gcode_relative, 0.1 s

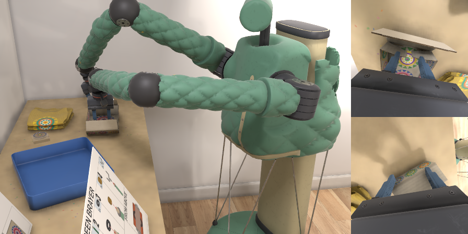R 572 -593 66, -29 9 -95, -82 49 29, 80. L 626 -385 60, -3 -9 -100, 95 -31 0, 49. Base. Camera 1041 1260 825, -39 -82 -41, -90 43 0

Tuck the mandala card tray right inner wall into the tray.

T1 G91 G1 X1.4 Y5.1 Z0.6 A-1.3 B-0.6 C-3.8 S84.5
T2 G91 G1 X-0.2 Y-0.4 Z0.0 A0.0 B0.0 C0.0 S51.3
